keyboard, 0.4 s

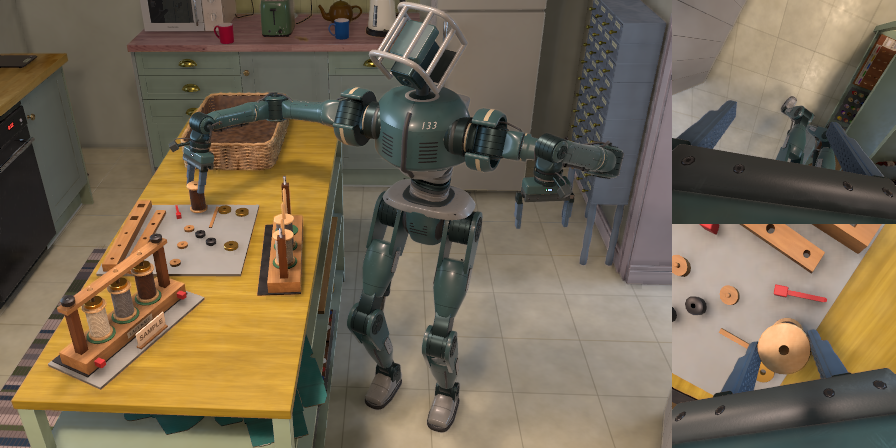R -481 1077 2033, -19 97 -17, -65 0 76, 57. L 503 960 1570, 1 100 -1, -100 1 -2, 110. Base. Camera 1179, -1 52 86, 100 3 0

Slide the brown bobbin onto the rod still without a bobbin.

R> d33 r51 s18 q10 x18
